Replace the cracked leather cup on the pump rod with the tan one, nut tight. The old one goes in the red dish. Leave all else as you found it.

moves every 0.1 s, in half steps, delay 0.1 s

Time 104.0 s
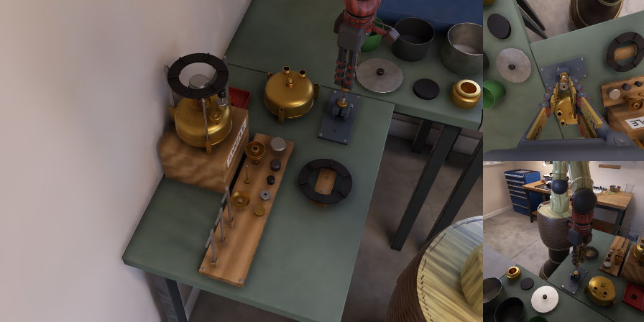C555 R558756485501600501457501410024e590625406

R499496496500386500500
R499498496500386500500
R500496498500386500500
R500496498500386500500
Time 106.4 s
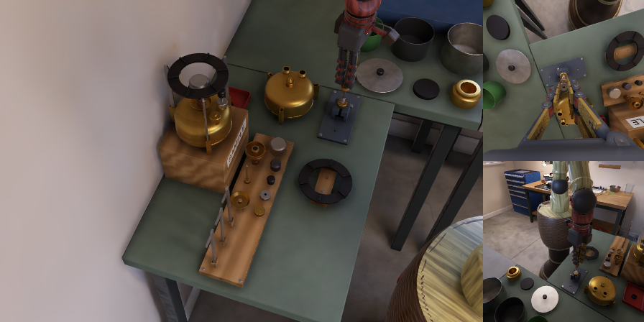C555 R558756485500600501438501422016e590625406

R500496498500614500500
R500496498502614500500
R500496498502614500500
R500496498500614500500
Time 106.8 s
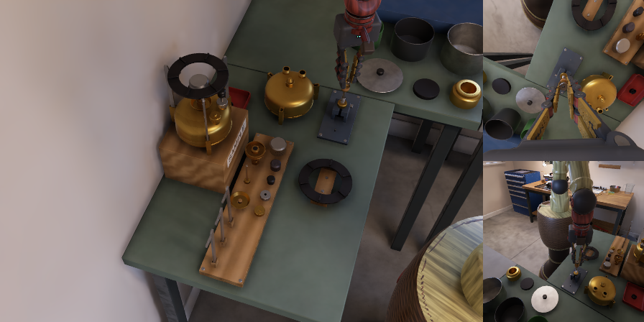C555 R558756484500600500400500493016e590625406

R500496498500614500500
R500496498500614500500
R500496498502612499500
R500496498502612499500
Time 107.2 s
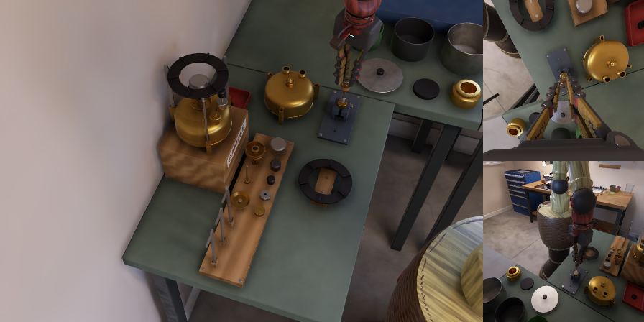C555 R558756484500600500428500569016e590625406

R500496498500614500500
R500496498500614500500
R500496498502614500500
R500496498502614500500
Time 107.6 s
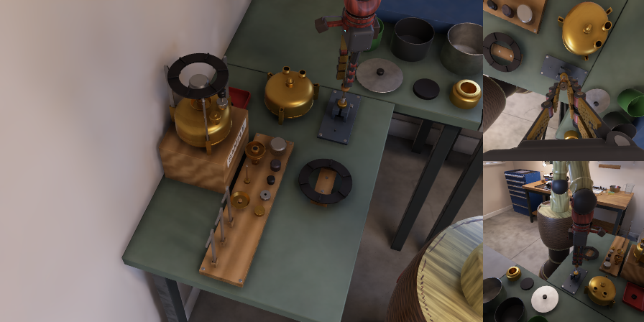C555 R558756484500600500501500600016e590625406

R500496498502610500500
R500496498500592498500
R500496498500566500510
R500496498500536500508
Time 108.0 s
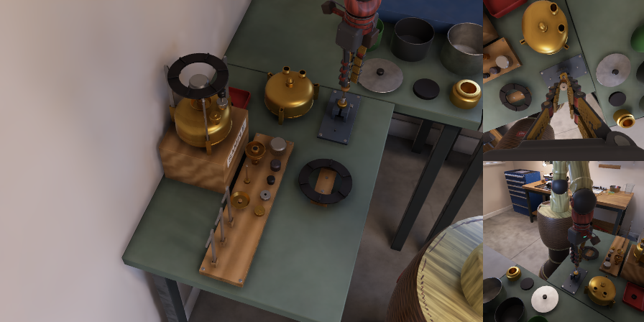C555 R558757484500600500570499571016e590625406

hold
hold
hold
hold
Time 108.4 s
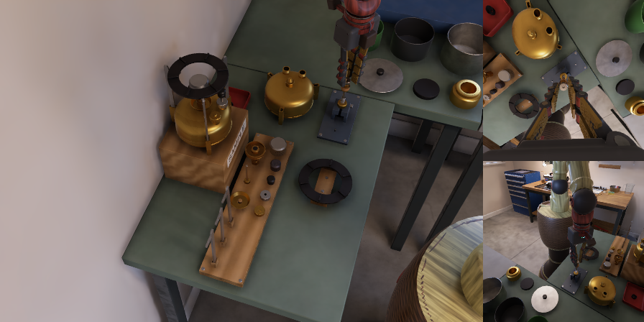C555 R558756485500600500581500559024e590625406

hold
hold
R499496496500478500500
R501496496500450500500
R501496496500420500500
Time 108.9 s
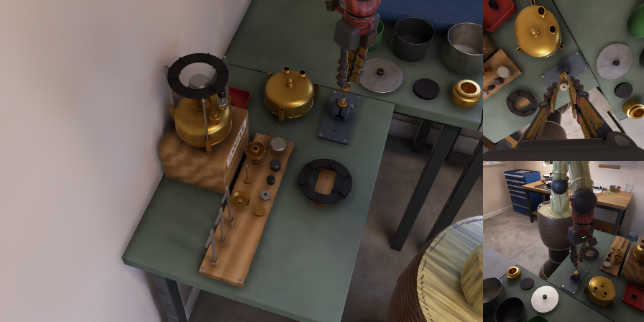C555 R558756484500600500574500568024e590625406

R500498498500400500500
R500498498500390500500
R500496498500386500500
R501496496500386500500
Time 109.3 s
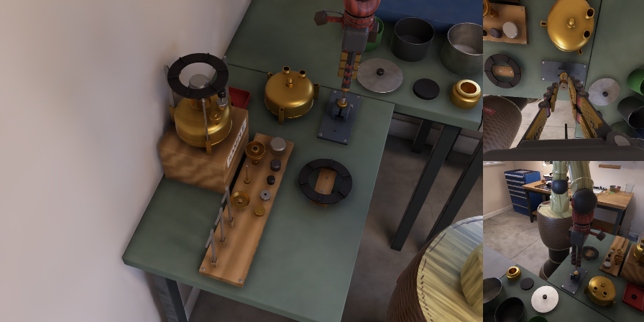C555 R558757485501600500511500599024e589625406

R501496496500386502500
R503496497500386502500
R502496499500386500500
R500496498500386500500
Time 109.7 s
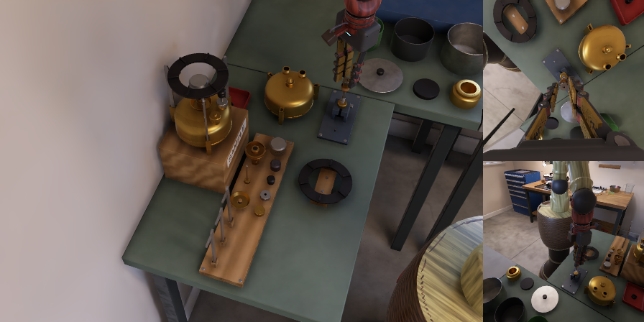C555 R558756484500600500434500575024e590625406

R500496498500386500500
R500496498500386500500
R500498498500386500500
R500498498500388500500
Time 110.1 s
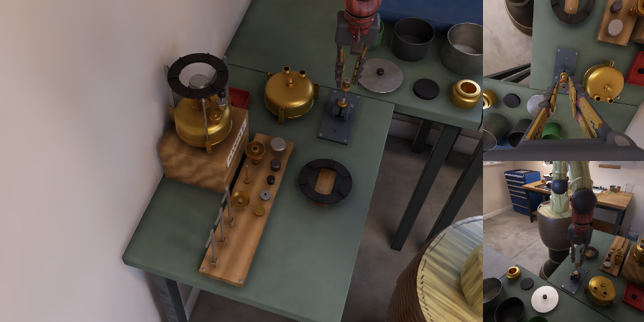C555 R558756485501600500401500512024e590625406

R500496498500388500500
R500496498500386500500
R500496498500386500500
R500496498500386500500
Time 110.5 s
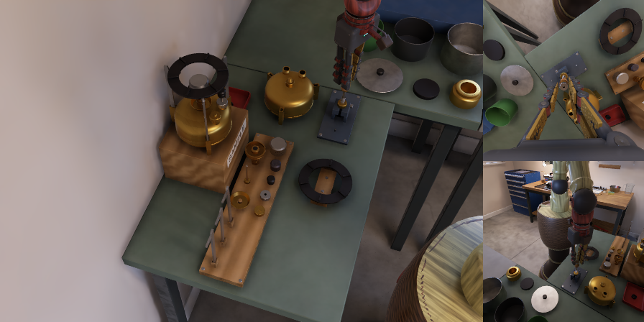C555 R558756485501600501431501428024e590625406

R499496498500386500500
R499496498500386500500
R499498498500386500500
R500498498500386500500
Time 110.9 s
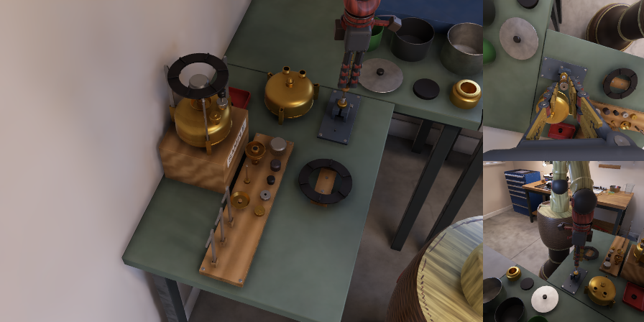C555 R558756485501600501507501400024e590625406

R501496496500386500500
R501496496500386500500
R499496496500386500500
R499496496500388500500
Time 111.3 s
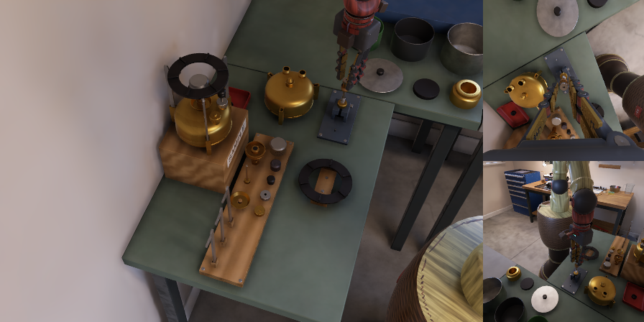C555 R558756485501600501578500438024e590625406

R500496498500390500488
R500496498500408500500
R500496498500438500500
R501496496500488500500
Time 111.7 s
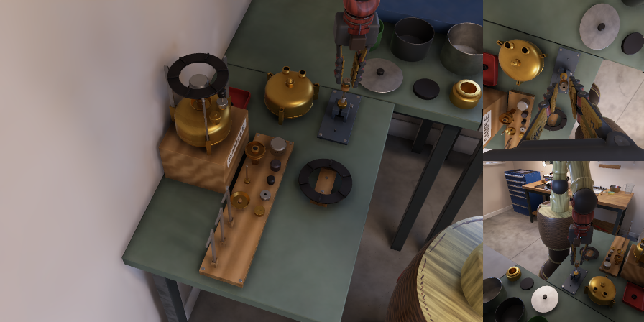C555 R558756485501600501600499504024e589625406

R501498496500536500500
R500498498500576500500
R500498498500600500500
R500498498500612500500
